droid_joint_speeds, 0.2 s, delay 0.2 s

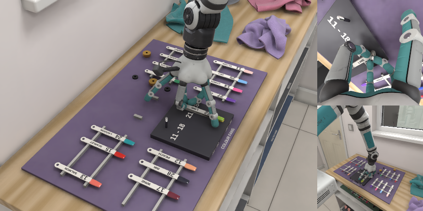R joints 12 50 109 31 25 55, 538 -42 27, 3 21 -98, -8 -97 -21, 11, tips 0 -13 133, 98 -32 140, 8 11 132, -9 12 131, -98 -32 141. Torso joints 753. Base. Camera 301 686 713, 30 -68 -67, -92 -40 1

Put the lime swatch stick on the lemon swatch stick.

[0.00, 0.00, 0.00, 0.00, 0.00, 0.00, 0.92, 0.000, 0.000, 0.000, 0.000, 0.000, 0.000, 0.005, 0.000, 0.001, -0.005, 0.000, 0.002, 0.000, 0.000, 0.000, 0.000, 0.000, 0.000, 0.00]
